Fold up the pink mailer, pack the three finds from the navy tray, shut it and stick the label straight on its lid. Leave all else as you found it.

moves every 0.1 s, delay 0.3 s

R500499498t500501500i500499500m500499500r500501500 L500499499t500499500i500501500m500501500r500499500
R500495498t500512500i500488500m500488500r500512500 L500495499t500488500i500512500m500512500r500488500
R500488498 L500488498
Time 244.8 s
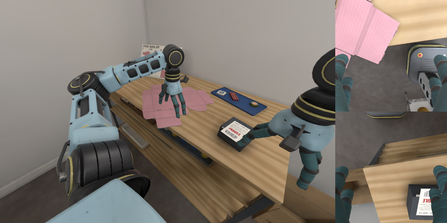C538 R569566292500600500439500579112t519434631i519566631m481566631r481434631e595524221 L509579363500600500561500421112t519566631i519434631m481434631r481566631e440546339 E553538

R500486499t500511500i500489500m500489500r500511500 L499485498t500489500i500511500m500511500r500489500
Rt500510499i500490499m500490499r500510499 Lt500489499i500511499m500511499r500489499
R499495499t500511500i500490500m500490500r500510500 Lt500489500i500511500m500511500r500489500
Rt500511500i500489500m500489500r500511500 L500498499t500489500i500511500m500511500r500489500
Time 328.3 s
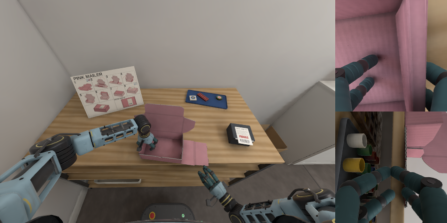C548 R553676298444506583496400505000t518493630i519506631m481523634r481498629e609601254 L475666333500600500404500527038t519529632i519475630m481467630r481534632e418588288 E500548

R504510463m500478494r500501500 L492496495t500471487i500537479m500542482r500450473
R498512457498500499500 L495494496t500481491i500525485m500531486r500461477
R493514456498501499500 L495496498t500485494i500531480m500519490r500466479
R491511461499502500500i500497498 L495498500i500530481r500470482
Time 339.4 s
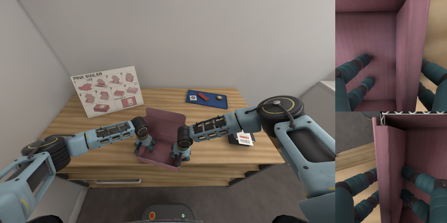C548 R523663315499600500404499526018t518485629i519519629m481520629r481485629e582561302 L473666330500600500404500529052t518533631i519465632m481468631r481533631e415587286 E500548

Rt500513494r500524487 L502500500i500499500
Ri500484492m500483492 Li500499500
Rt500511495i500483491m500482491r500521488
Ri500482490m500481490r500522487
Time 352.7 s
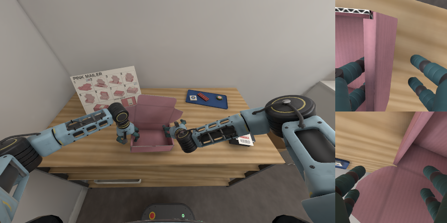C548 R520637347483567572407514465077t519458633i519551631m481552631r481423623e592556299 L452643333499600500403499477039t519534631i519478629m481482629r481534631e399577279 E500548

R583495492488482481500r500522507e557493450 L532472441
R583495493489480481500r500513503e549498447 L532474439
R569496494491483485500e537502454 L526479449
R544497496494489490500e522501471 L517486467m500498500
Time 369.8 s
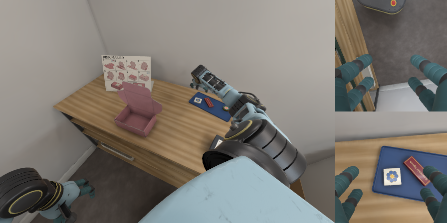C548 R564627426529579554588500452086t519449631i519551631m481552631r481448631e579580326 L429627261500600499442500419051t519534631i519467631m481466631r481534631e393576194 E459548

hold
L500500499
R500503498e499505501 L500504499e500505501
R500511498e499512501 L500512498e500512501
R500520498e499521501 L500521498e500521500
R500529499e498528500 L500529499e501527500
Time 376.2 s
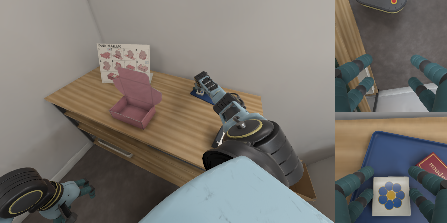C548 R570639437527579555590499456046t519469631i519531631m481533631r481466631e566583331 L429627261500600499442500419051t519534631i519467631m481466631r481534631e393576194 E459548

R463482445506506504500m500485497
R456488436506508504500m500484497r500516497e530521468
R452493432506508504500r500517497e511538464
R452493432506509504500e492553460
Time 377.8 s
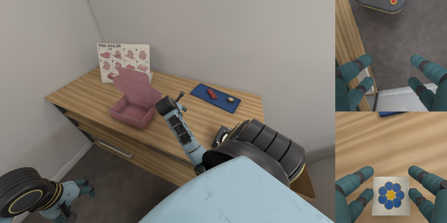C548 R515624368531570564575524438046t519469631i519531631m481533631r481466631e540620279 L429627261500600499442500418051t519534631i519467631m481466631r481534631e393576194 E459548

R430480465497495502500m500479495e471491520
R427478476495491501500e467488534
R427476492492487500500m500478495r500523494e460481543
R429476509488482498500r500524494e453473543
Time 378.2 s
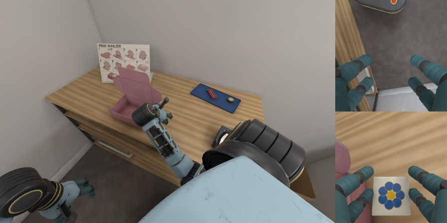C548 R491617353527571564576525440046t519469631i519531631m481533631r481467631e529618277 L429627262500600499442500419051t519534631i519467631m481466631r481534631e393576194 E459548

R434479530484478496500m500477494e448464542
R442486544481476495500
R452504547480478493500m500476494r500525494
R463524542481482493500
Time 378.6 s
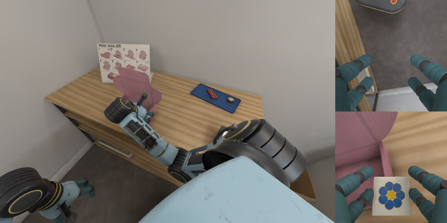C548 R469611356519579559586515452046t519469631i519531631m481533631r481467631e516611290 L429627262500600500442500419051t519534631i519467631m481466631r481534631e393576194 E459548

R477544527487488495500
R489555514493494498500m500475494r500526493
R496559504
R499557500
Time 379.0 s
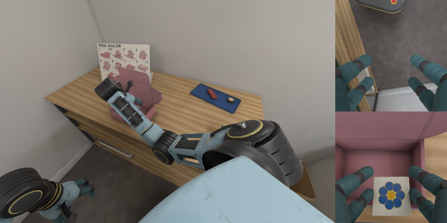C548 R457619369517588545594500466046t519469631i519531631m481533631r481467631e505599300 L429627261500600500442500419051t519534631i519467631m481466631r481534631e394576194 E459548

R500549499m500474493r500527493
R500539499
R501525499m500473493
Rr500528492
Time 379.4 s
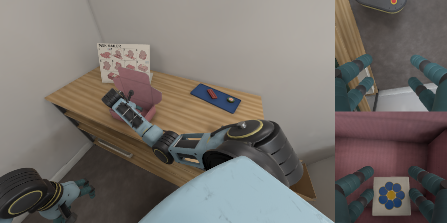C548 R456635369516588545594499467046t519469631i519531631m481533631r481467631e507602298 L429627261500600500442500419051t519534631i519467631m481466631r481534631e393576194 E459548

hold
Rm500472492
hold
Rr500529492
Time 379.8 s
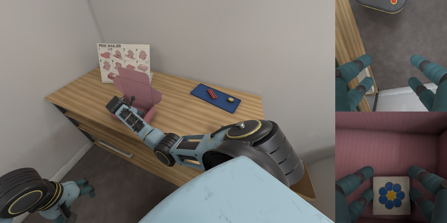C548 R456641369515588545595500467046t519469631i519531631m481533631r481467631e508603298 L429627261500600500442500419051t519534631i519467631m481466631r481534631e393576194 E459548

Rt500487500i500513500m500484496r500517496
Rt500483500i500518500m500491499r500509499
Ri500516500m500494500r500507500
Rt500492500m500496500r500504500
Rm500499501r500501501
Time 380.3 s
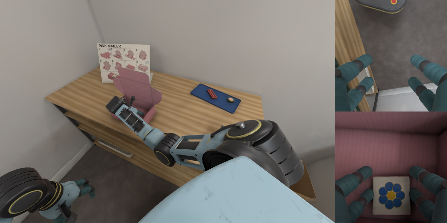C548 R456641369515588545595500468063t519459631i519539631m481534631r481467631e508603298 L429627262500600500442500419051t519534631i519467631m481466631r481534631e393576194 E459548

Rm500501501r500498501
Rm500504501r500495501
Rm500506500r500493500
Rm500509500r500490500
Rm500511500r500488500
Rm500512499r500487499
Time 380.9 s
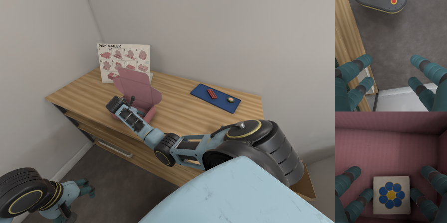C548 R456641369515588545595500467080t519451631i519548631m481536632r481465632e507603298 L429627262500600500442500419051t519534631i519467631m481466631r481534631e393576194 E459548

Rm500511499r500488499
Rm500510499r500489499
Rm500508499r500491499
R501496500r500494499
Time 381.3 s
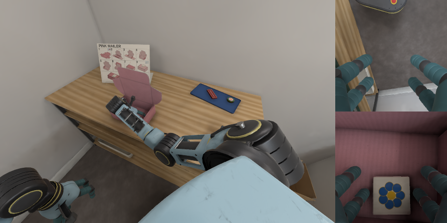C548 R456641369515588545595500467080t519451631i519548631m481546631r481455631e508603298 L429627262500600500442500419051t519534631i519467631m481466631r481534631e393576194 E459548

R501488500
R501471500m500499500r500499499e498495506
R501450499m500496500r500503500e494491509
R509439499503498502500m500496501r500505501e500497507
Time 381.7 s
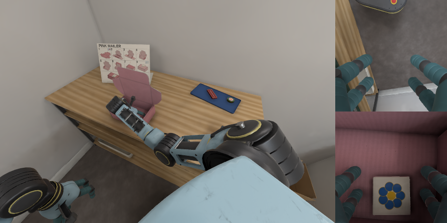C548 R456641369515588545595500468080t519451631i519548631m481553631r481447631e508603298 L429627261500600499442500419051t519534631i519467631m481466631r481534631e393576194 E459548

R523439499507494505500
R542454497513489507500
R561472495518485508500m500499500
R574487491519483503500e577544474
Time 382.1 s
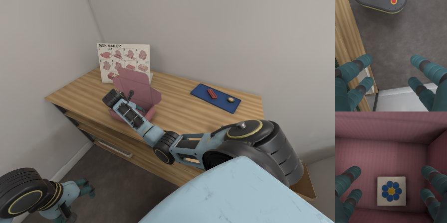C548 R457626369514588546595501469080t519451631i519548631m481550631r481449631e508602299 L429627261500600499442500419051t519534631i519467631m481466631r481534631e394575194 E459548

R579497487516483495500e582535476
R579503488510487487500e574522483
R578507493502492481500e561511491
R578508500497497480500e550504497
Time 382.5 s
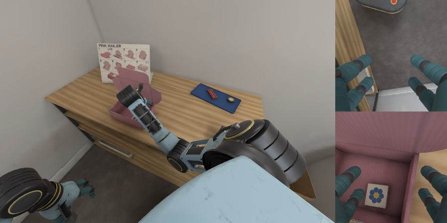C548 R475617368499578562598513486080t519451631i519548631m481549631r481451631e530616292 L429627261500600500442500419051t519534631i519467631m481466631r481534631e393576194 E459548

R579508506495500482500e544500500
R579507511494501486500e542499499
R579505514495502490500e540497497
R579504516496502493500e538496495
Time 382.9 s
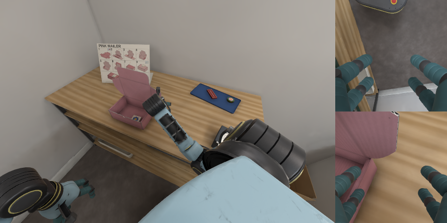C548 R503619367508576565600493496080t519451631i519548631m481549631r481451631e548619289 L429627262500600500442500419051t519534631i519467631m481466631r481534631e393576194 E459548

R579503518497502496500e537495493
R579502519497501497500e534494492
R578501520498501499500e531493492
R578500520499501500500e528492492
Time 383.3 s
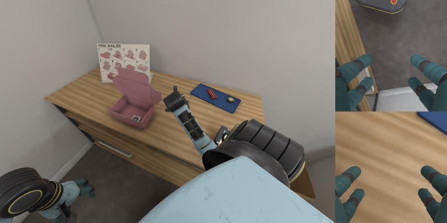C548 R525621371515578561599485495080t519451631i519548631m481549631r481451631e561617287 L429627261500600499442500419051t519534631i519467631m481466631r481534631e393576194 E459548

R578500520500501501500e525492494
R578499521500501502500e523491497
R578499521501501503500e521491500
R578498521501501503500
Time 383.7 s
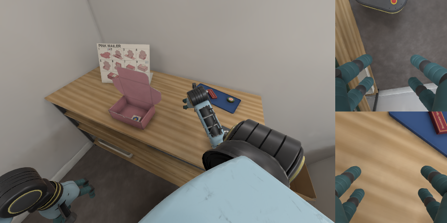C548 R550621377516580558599484495080t519451631i519548631m481549631r481451631e570615285 L429627262500600499442500419051t519534631i519467631m481466631r481534631e393576194 E459548

R578499521502501504500
R578499521502500504500
R578499522502500505500
R578498522502500505500e521482519
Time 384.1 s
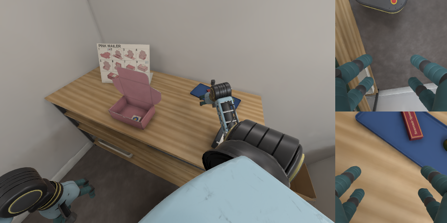C548 R578621386513580558599488494080t519451631i519548631m481549631r481451631e576612286 L429627262500600499442500419051t519534631i519467631m481466631r481534631e393576194 E459548

R577498522503500506500e522479523
R571503525503500506500e520477526
R560515529503501505500e514478530
R543519527502501503500
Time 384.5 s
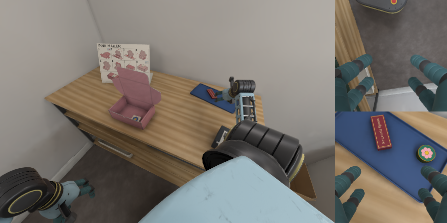C548 R603621393507580560600495495080t519451631i519548631m481549631r481451631e583607291 L429627262500600499442500419051t519534631i519467631m481466631r481534631e393576194 E459548

R524515518
hold
R503502501
hold
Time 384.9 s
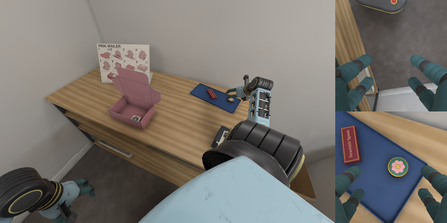C548 R618626402503579561600500495080t519451631i519548631m481549631r481451631e586601300 L429627261500600499442500419051t519534631i519467631m481466631r481534631e393576194 E459548

hold
R501508513
R502515527
R503522533
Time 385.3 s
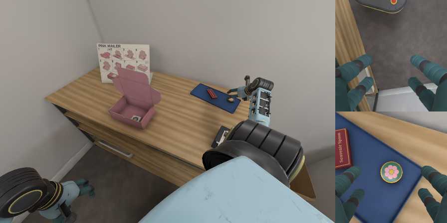C548 R619627402504579562600500495080t519451631i519548631m481549631r481451631e587600301 L429627262500600499442500419051t519534631i519467631m481466631r481534631e393576194 E459548

R503526531500500501500
R502528521
R501527511
R501520504
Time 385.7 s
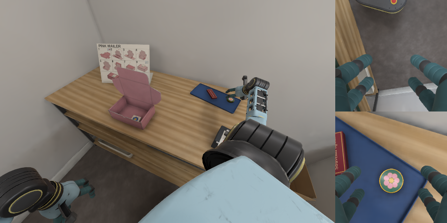C548 R620633411503579561600500495080t519451631i519548631m481549631r481451631e586596309 L429627261500600499442500419051t519534631i519467631m481466631r481534631e393576194 E459548

hold
hold
hold
hold
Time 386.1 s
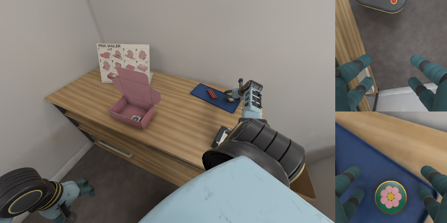C548 R621641415503579561600501495080t519451631i519548631m481549631r481451631e584593313 L429627261500600499442500419051t519534631i519467631m481466631r481534631e393576194 E459548

R500500499500500500500t500505500i500494500m500494500r500505500
Rt500511500i500488500m500488500r500511500
Rt500511500i500488500m500488500r500511500
Rt500511500i500488500m500488500r500512500
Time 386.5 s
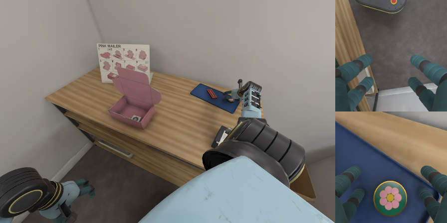C548 R621641415503579561600500495079t519452631i519548631m481548631r481452631e584593313 L429627262500600499442500419051t519534631i519467631m481466631r481534631e393576194 E459548

Rt500512500i500488500m500488500r500512500
Rt500505500i500495500m500489500r500512500
Rt500505500i500495500m500495500r500506500
Rt500503500i500497500m500495500r500505500
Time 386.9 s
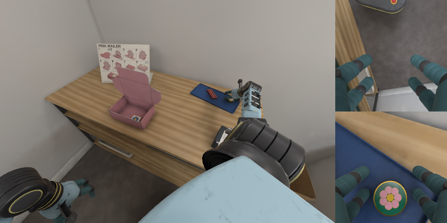C548 R621640415503579561600500495051t519466631i519534631m481536631r481462631e584593313 L429627262500600499442500419051t519534631i519467631m481466631r481534631e393576194 E459548

Rt500502500i500498500m500498500r500502500
Rt500505499i500492499m500491499r500509499
Rt500509498i500486497m500485497r500516497
Rt500511497i500483496m500482496r500519496
Rt500497501i500504501m500499500r500503500
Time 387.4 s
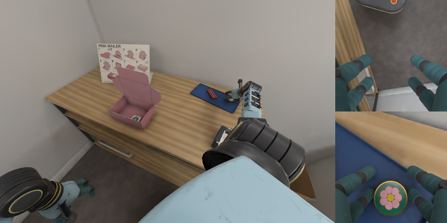C548 R621640415503579561600500495040t519472631i519528631m481530631r481468631e584593313 L429627262500600499442500419051t519534631i519467631m481466631r481534631e393576194 E459548

Rt500493501m500499500r500503500
hold
Rm500497500r500504500
hold
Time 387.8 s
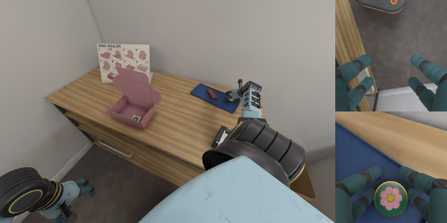C548 R621640415503579561600500495035t519473631i519524631m481530631r481470631e584593313 L429627262500600499442500419051t519534631i519467631m481466631r481534631e393576194 E459548

Ri500501500m500496500r500505500
hold
Rm500495500
Rr500506499
hold
Rm500494500
Rr500507499
Rm500493499
hold
Rr500508499
Rm500493498r500508498
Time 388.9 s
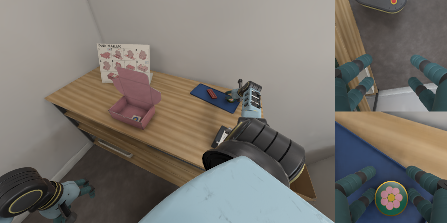C548 R621640415503579561600500495040t519472631i519528631m481530631r481470631e584593313 L429627262500600499442500419051t519534631i519467631m481466631r481534631e393576194 E459548

Rm500492498
R499494499r500509498
R499482499m500491499
R488473496
R469470490499500500500
R449476482498500500500m500490498r500510498
R436482478497500500500
R429488474e486527473
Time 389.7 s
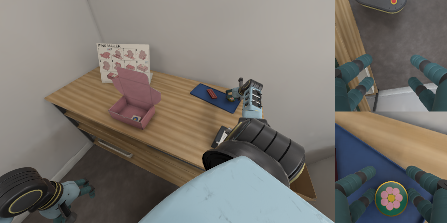C548 R619635414503579561600500495040t519472631i519528631m481530631r481470631e584595310 L429627261500600499442499419051t519534631i519467631m481466631r481534631e392576194 E459548

R426491472498499500500m500490498e486525474
R425492470498499501500m500489498r500511498e485522475
R425492468498498501500
R426492467498498501500
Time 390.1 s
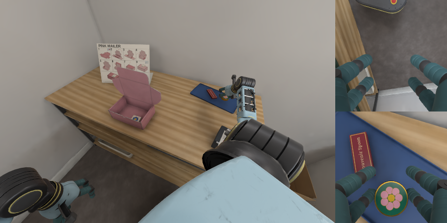C548 R599630408504581559600499494040t519472631i519528631m481530631r481470631e580605301 L429627261500600499442500419051t519534631i519467631m481466631r481534631e393576194 E459548

R427492466r500512498
R427492465499497501500m500488497
R428492464e483512483
R428492463500497501500r500512498
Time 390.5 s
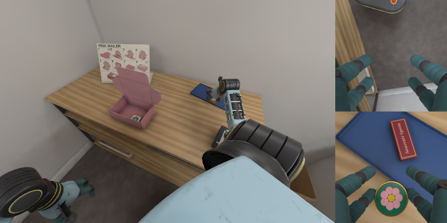C548 R575627398504582558600499496040t519472631i519528631m481530631r481471631e574611294 L429627262500600499442500419051t519534631i519467631m481466631r481534631e393576194 E459548

R429492463m500488497
R429492462500498501500
R429491463501498501500m500487497r500513497e479508493
R428491464r500514497e478507497
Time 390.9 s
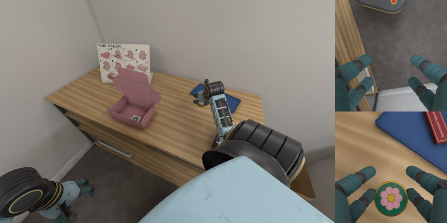C548 R550625385502582558600499498040t519472631i519528631m481529631r481470631e569615288 L429627262500600499442500419051t519534631i519467631m481466631r481534631e393576194 E459548

R428491465e475506501
R427491467501499501500e469505505
R426491470502500501500e463504508
R424490475502502501500r500515497e455502513
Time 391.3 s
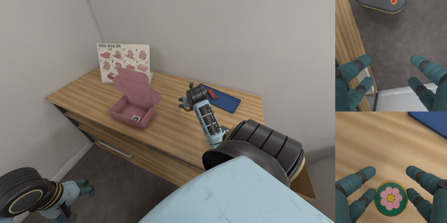C548 R530623375501581559600499499040t519472631i519528631m481529631r481470631e562617287 L429627262500600499442500419051t519534631i519467631m481466631r481534631e393576194 E459548

R422490482502504501500m500486497e447499517
R422489492501507501500e439493521
R422489503501509501500e433486524
R425489515500512501500r500516496e429477527
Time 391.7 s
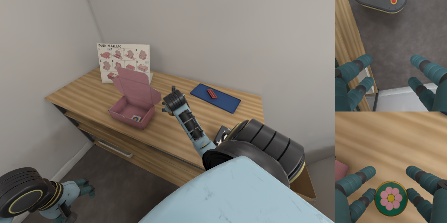C548 R503619366502580560600499497040t519472631i519528631m481529631r481471631e548618290 L429627262500600499442500419051t519534631i519467631m481466631r481534631e393576194 E459548

R428489527500514501500e428467530
R435493536499516501500e432459531
R442500542498516501500m500485497e439453531
R457515537498513502500r500516496
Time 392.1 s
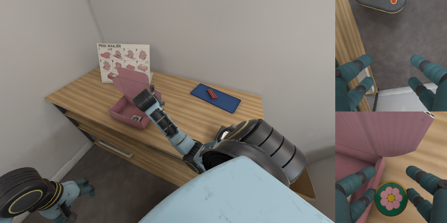C548 R481617368509580560599500486040t519472631i519528631m481529631r481471631e526612298 L429627262500600499442500419051t519534631i519467631m481466631r481534631e393576194 E459548

R475534524499508502500
R490549511r500517496
R498556503m500484496
R502553500
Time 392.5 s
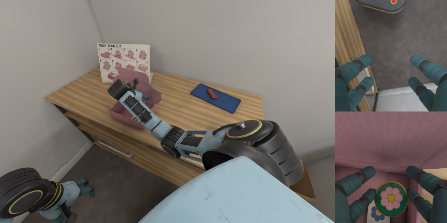C548 R464618380519581556595499469040t519472631i519528631m481529631r481471631e510600306 L429627261500600499442500419051t519534631i519467631m481466631r481534631e394576194 E459548

R502545499
R502533499m500483496
R502519499
hold
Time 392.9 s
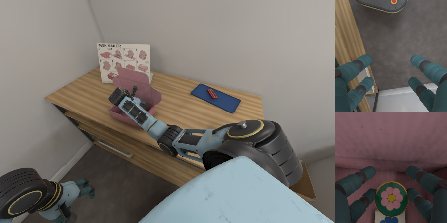C548 R462636382519581556595500467040t519472631i519528631m481529631r481471631e511602304 L429627261500600500442500418051t519534631i519467631m481466631r481534631e393575194 E459548

Rr500517496
Rm500482496
hold
Rt500494500i500507500m500489497r500511497
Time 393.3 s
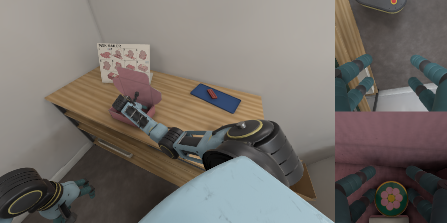C548 R462641382519581556595500468040t519472631i519528631m481529631r481471631e511602304 L429627261500600500442500419051t519534631i519467631m481466631r481534631e393576194 E459548

Rt500485500i500516500m500500499r500501499
Rm500502499r500498499
Rm500505500r500496500
Rm500507500r500494500
Rm500509500r500492500
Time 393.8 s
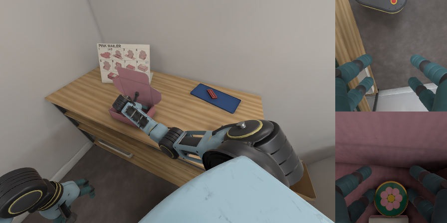C548 R462641382519581556595500468063t519460631i519539632m481530630r481470631e511602304 L429627261500600500442500419051t519534631i519467631m481466631r481534631e393576194 E459548

Rm500511501r500490500
Rm500512501r500490500
Rm500512501r500491500
Rm500511500r500496500
